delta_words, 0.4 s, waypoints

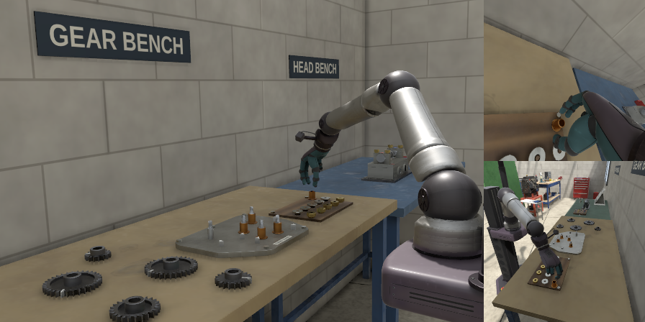R 228 316 1652, 0 100 0, -38 1 93, 41, tips 15 19 124, 24 75 126, 6 75 125, -10 40 66, -22 39 60. Base. Camera 1241, 0 14 99, 100 3 0

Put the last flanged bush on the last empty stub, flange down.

R right 10 down 17 away 22 tipaway 0 open 1t500500500i500501500m500500500r500500500l500499499
